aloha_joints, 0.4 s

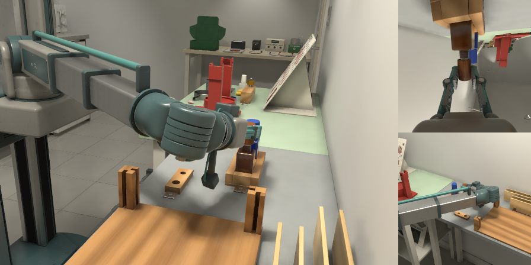R joints 35 89 162 165 74 -108 83, 753 -245 118, 28 93 -25, -96 28 0, 26. Torso joints 554. Camera 833 -936 345, -24 91 -33, 96 27 4
[0.619, 1.546, 0.162, 0.165, 1.298, -1.884, 1.456, 0.27, 0.554]

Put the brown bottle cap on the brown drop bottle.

[0.619, 1.532, 0.162, 0.166, 1.292, -1.880, 1.441, 0.00, 0.554]
